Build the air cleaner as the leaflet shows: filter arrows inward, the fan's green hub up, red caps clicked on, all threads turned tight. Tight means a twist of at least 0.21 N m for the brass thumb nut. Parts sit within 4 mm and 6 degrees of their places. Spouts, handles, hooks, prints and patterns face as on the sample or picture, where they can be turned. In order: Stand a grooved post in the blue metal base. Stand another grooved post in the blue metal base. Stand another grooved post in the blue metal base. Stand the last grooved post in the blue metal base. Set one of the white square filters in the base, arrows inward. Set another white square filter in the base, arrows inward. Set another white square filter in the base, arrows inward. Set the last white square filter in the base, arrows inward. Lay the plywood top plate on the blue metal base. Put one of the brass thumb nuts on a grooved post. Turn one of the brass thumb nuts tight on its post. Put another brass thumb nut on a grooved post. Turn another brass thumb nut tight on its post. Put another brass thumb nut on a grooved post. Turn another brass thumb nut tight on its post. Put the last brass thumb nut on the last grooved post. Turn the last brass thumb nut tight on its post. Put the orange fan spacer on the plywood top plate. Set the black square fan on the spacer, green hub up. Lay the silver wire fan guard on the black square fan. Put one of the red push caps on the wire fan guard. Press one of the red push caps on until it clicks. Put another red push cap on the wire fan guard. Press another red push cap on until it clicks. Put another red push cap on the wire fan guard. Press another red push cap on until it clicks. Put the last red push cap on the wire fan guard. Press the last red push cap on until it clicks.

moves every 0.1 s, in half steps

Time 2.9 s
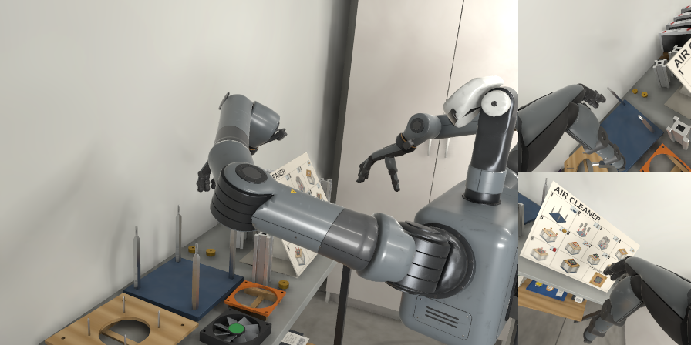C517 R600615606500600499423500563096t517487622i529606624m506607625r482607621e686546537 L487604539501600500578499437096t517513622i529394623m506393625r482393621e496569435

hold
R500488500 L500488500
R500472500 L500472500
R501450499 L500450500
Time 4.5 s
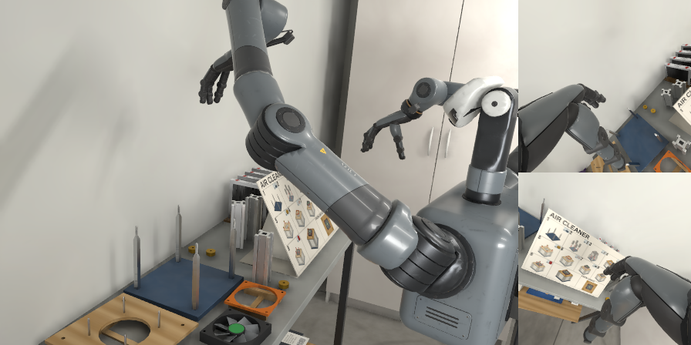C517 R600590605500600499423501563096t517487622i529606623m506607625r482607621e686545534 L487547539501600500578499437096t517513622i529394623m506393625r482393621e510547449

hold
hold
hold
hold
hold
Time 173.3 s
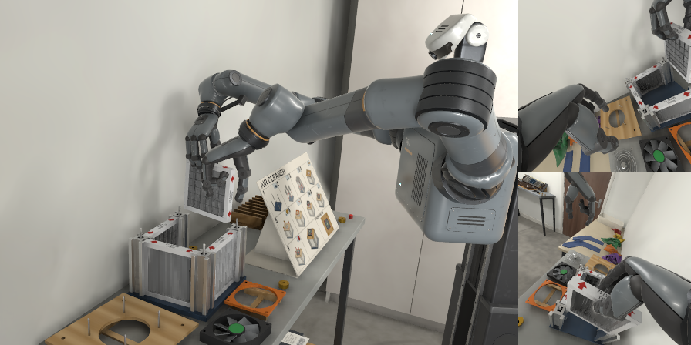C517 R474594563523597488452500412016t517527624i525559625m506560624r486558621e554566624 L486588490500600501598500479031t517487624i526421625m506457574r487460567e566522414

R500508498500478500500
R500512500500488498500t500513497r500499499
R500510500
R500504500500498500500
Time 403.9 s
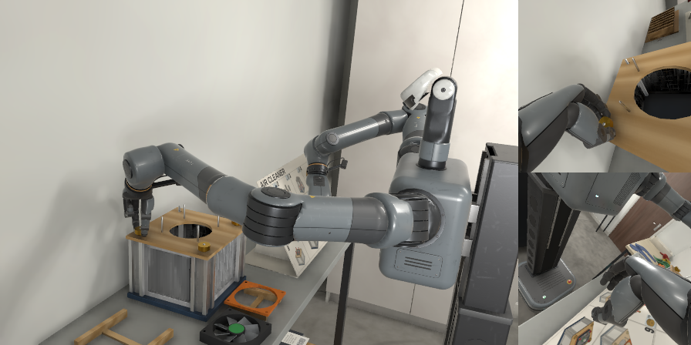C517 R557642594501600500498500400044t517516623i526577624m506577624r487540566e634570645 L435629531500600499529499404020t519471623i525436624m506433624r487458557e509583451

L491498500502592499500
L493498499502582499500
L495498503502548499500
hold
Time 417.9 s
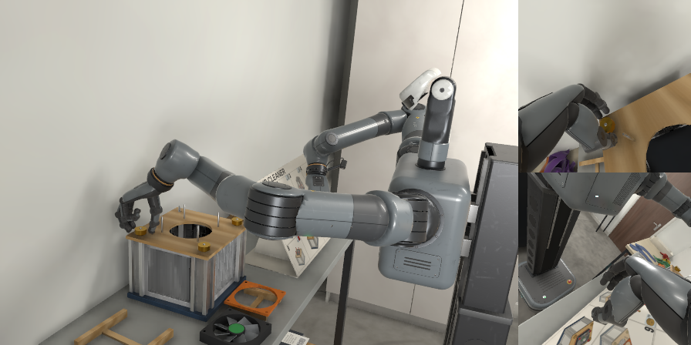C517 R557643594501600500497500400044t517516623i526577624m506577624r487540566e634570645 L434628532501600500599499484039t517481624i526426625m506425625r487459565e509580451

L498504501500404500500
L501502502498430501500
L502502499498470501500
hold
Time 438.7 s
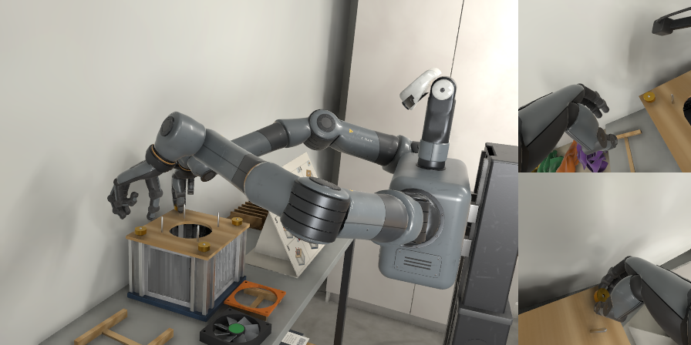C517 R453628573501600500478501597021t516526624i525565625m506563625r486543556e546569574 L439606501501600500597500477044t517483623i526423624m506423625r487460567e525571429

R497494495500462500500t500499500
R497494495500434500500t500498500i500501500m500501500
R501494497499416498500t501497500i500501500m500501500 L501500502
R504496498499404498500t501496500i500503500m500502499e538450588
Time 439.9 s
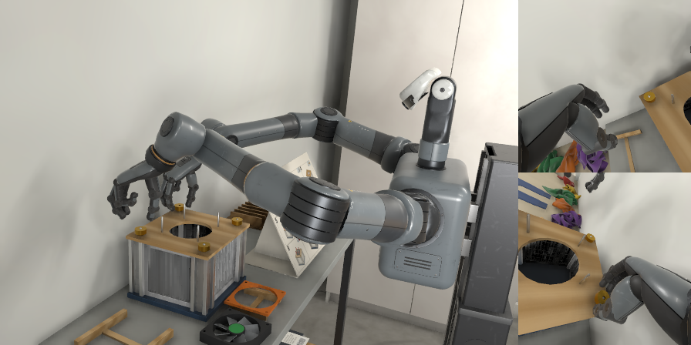C517 R453627571501600501417501444034t517522624i526572625m506572625r487541566e557573616 L439606501501600500597500477044t517483623i526423624m506423625r487460567e525571429

R499506507499408498500e460604462
R502506504497426499500
R504508498497462499500
hold
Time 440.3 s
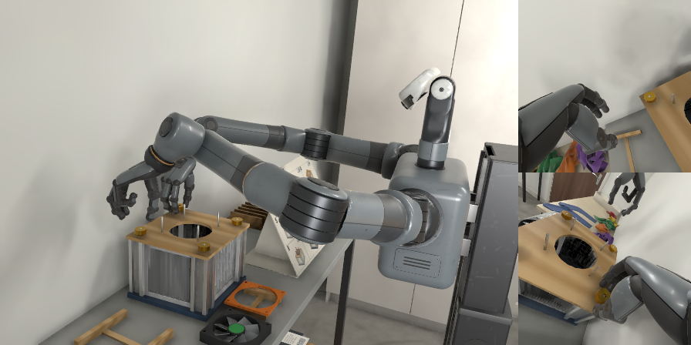C517 R453628572501600499448500415034t517522624i526572625m506572625r487541567e550587609 L439606501501600500597499477044t517483623i526423624m506423625r487460567e525571429

hold
hold
R500498500t500506500i499494500m500495500
R499498498500502500500
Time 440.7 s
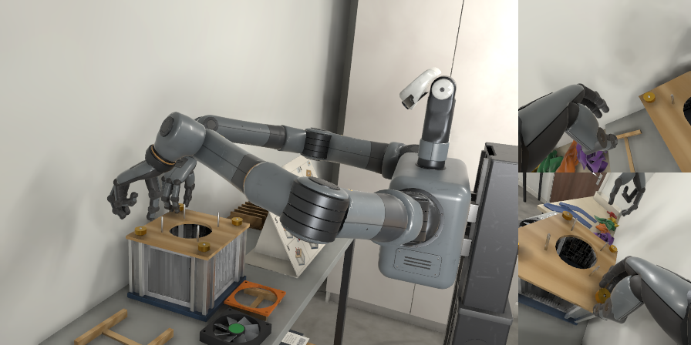C517 R453628572501600499448500415029t517524624i526570625m506570625r487541567e550587609 L439606501501600500597500477044t517483623i526423624m506423625r487460567e525571429

Rt500506500i499494500m500495500
R501498502500502500500t500500499i499493500m500495500
R500498500i499494500m500495500
R499500498502508499500t500502500i500498500m500499500
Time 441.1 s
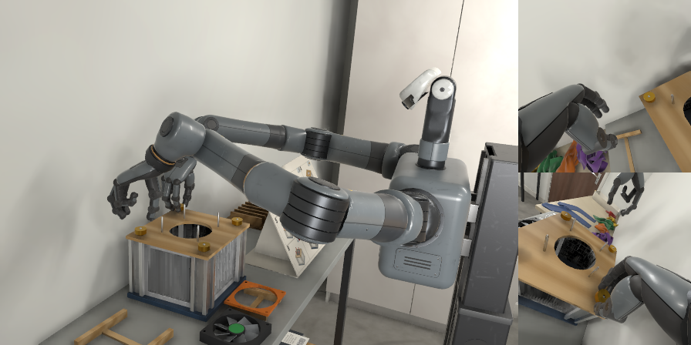C517 R453627572501600499447500415023t517524623i525564626m506565625r487541567e550587609 L439606501501600500597500477044t517483623i526423624m506423625r487460567e525571429

R500500500502542499500t501507499i500497499m500499499r500500499
R502500504501576502500t501513497i500497498m500498498r500500497
R503500501501588502500t502515496i500495498m500496498
R502500499500590500500t501513497i499493498m500495498r500500497
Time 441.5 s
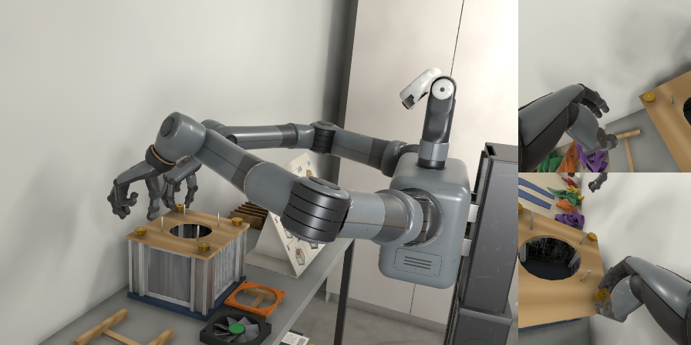C517 R453628572501600501411501455021t516528623i525565625m506567624r487541564e556584618 L439606501501600500597500477044t517483623i526423624m506423625r487460567e525571429

R499500498498594501500t501511498m500493498r500500497
R499500498500596500500r500500497
R499500498500598500500t502511498r500500497e481476465
R500502500500600500500r500500497
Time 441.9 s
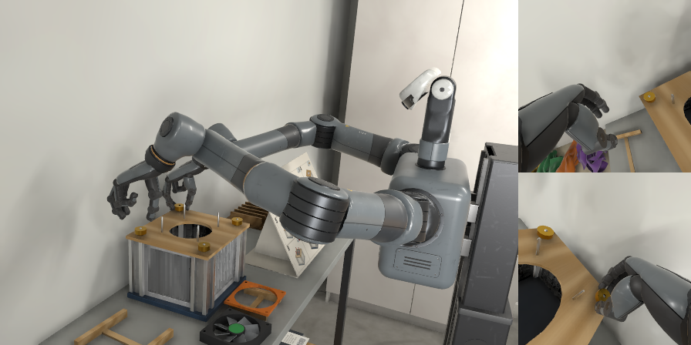C517 R453628572501600499403501525021t516528624i525565625m506566624r487541561e555578616 L439606501501600500597499477044t517483623i526423624m506423625r487460567e525571429

R500502500500600500500
R500500500502600499500r500501497e460496415
R500500500501602497500
R500502500502598499500
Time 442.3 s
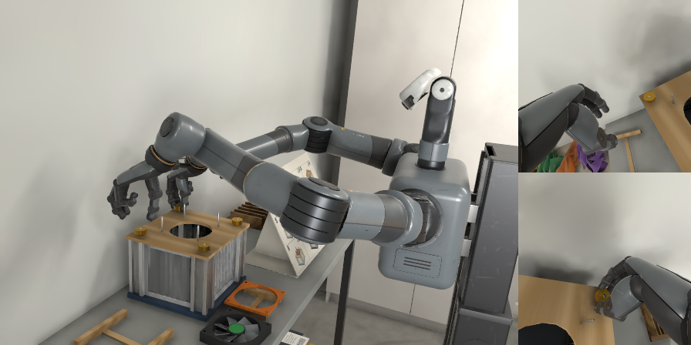C517 R453628572501600499446501584021t516527624i525564625m506566624r487542558e547578599 L439606501501600500597500477044t517483623i526423624m506423625r487460567e525571429

R502500499502566499500t502512497m500495498r500501499
R504500498501528497500
hold
hold
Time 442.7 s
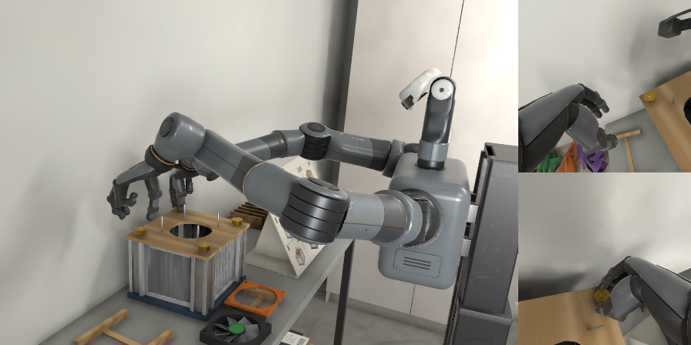C517 R453628572501600500465501594021t516528624i525565625m506566624r486543557e544580588 L439606501501600500597499477044t517483623i526423624m506423625r487460567e525571429

R501500497500498500500t502510498i499494498
R501498497500490500500t501504499i500497499m500498499
R502496499500458500500t500499500i500501500m500501500e516482557
R502496499500424500500
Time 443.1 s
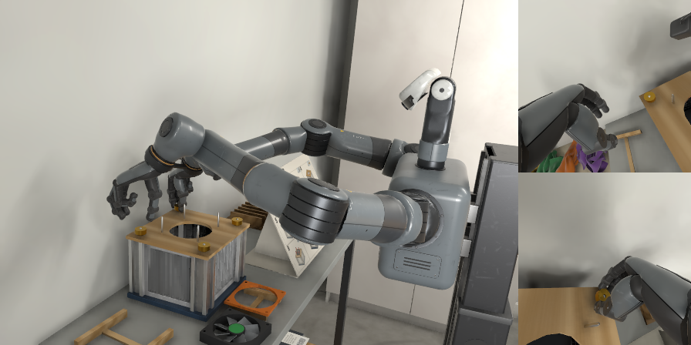C517 R452628572501600500452500588022t517527624i525566625m506567625r486543557e546578593 L439606501501600500597499477044t517483623i526423624m506423625r487460567e525571429

R503496501498406501500t499498500i500502500m500502500
R504496500497402499500t499498500i500502500m500502500e539494592
R504496503499402498500t499496500i500504500m500505500r500500501
R503498501498402501500t500495500i501506499m500505500r500499505
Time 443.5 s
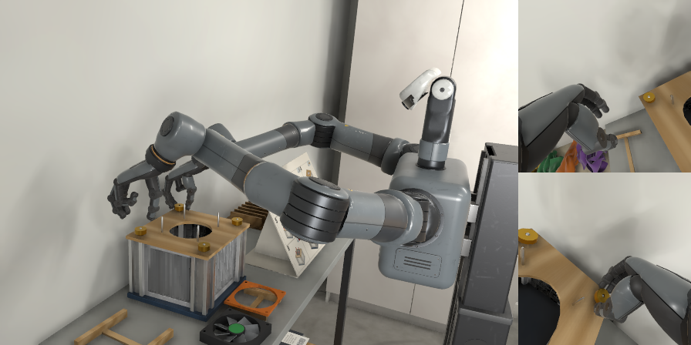C517 R453627572502600500406501534028t516525624i525569625m506570625r486543557e553577613 L439606502501600500597500477044t517483623i526423624m506423625r487460567e525571429

R500500500498400501500t501497500i500505499e528518549
R499500503498402501500i500502500m500501500r500499505
R499500503498406501500m500499500r500499505
R499502503498408501500i500499500
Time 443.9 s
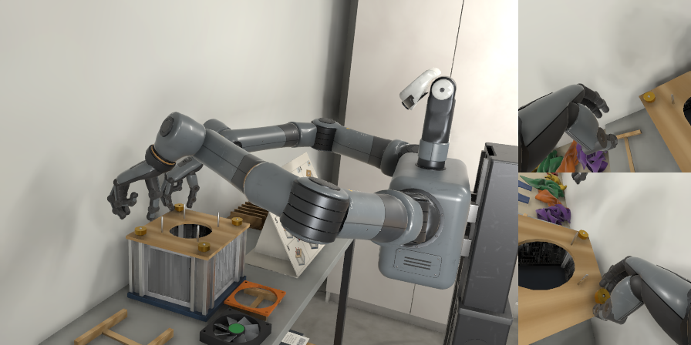C517 R454627572501600501411501455035t517522624i526573625m506573625r487541564e557581619 L439606501501600500597500477044t517483623i526423624m506423625r487460567e525571429

R499502503497408499500r500499503
R498504501499408498500
R499504498500434500500r500500501
R501502497500472500500
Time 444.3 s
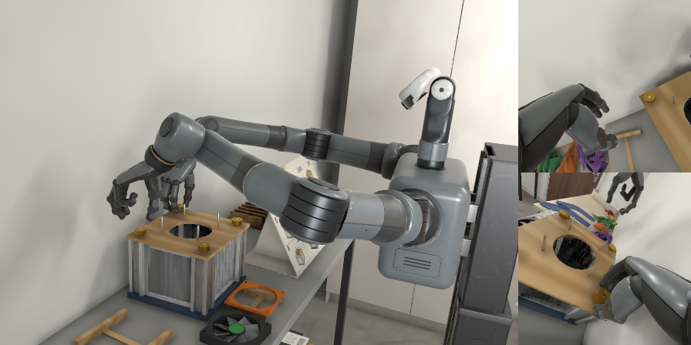C517 R453628572501600500446500416034t517521624i526572625m506572625r487540566e550587609 L439606501501600500597500477044t517483623i526423624m506423625r487460567e525571429

R501498502500494500500
hold
hold
R500500500
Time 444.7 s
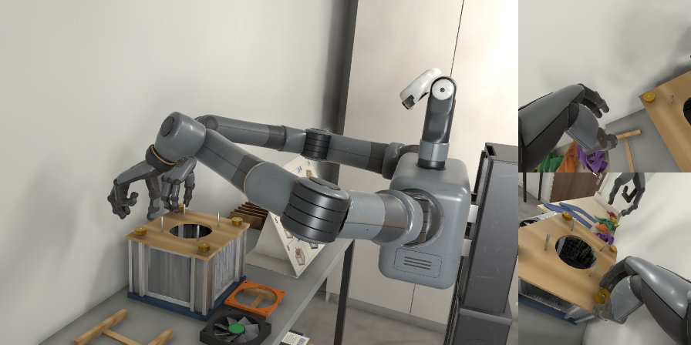C517 R453627572501600499448500414034t517521624i526572625m506572625r487540566e550587608 L439606501501600500597500477044t517483623i526423624m506423625r487460567e525571429

hold
Rt500504500i500496500m500496500
Rt500505500i500495500m500495500
R501500502501502502500t500505500m500495500
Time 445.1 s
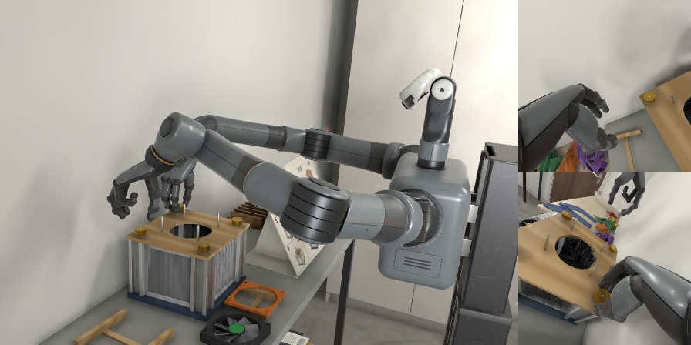C517 R453627572501600500448500415027t517525624i525568625m506569625r487540566e550587608 L439606501501600500597500477044t517483623i526423624m506423625r487460567e525571429

R500500500t500505500i500495500m500495500
R500500500500502500500t500504500i500495500m500495500
Rt500500499i500499500m500499500
R500500500500514500500t500505499i500499500m500498499
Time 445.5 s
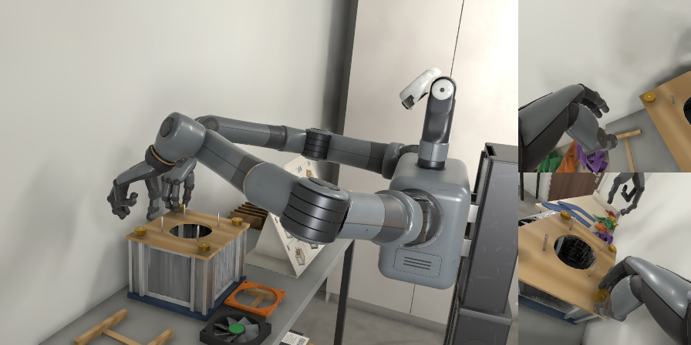C517 R453627572501600500446500416024t517525624i525566625m506566625r487540566e550587609 L439606501501600500597500477044t517483623i526423624m506423625r487460567e525571429

R501500502500548500500t501510497i500497499m500497498r500500497e528484549
R501500502500578500500t501514497i500495499m500495498
R504500498500588500500t502512497i500495498r500500497
R503500496500590500500t502511497i499493498m500495498r500500497
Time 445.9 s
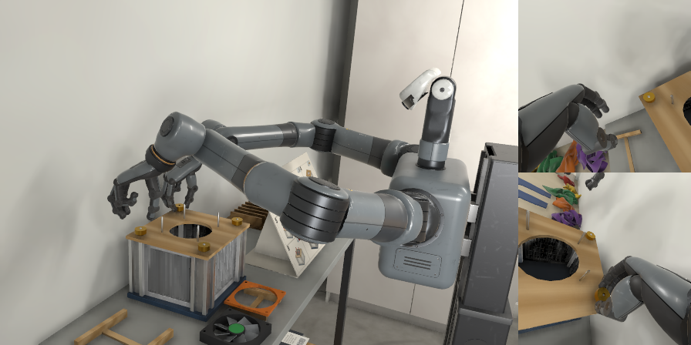C517 R453628572501600500409501458021t516529623i525567625m506565624r487540563e556582619 L439606502501600500597500477044t517483623i526423624m506423625r487460567e525571429

R500500496500592500500m500494498r500500497
R500500496500594500500
R500500496500598500500t503511498r500500497e480480463
R498500496500600500500
